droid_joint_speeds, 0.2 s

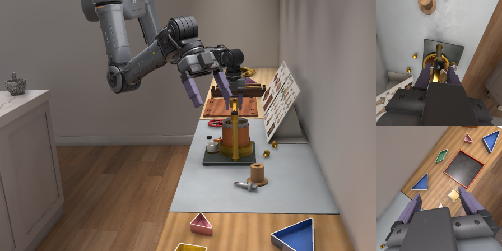R joints 4 7 39 115 14 -90 -9, 407 -597 476, 39 -38 -84, -69 -72 0, 94. L joints 8 -4 -17 84 -25 -94 -48, 447 75 265, 0 0 -100, -100 1 0, 42. Torso joints 729. Base. Camera 488 -1705 758, -13 94 -30, 99 12 -5

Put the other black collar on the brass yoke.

[0.00, 0.00, 0.00, 0.00, 0.00, 0.00, 0.00, 0.00, -0.40, -0.05, 0.27, 0.75, -0.09, -0.40, -0.09, 0.49, 0.000, 0.000, 0.000, 0.00]
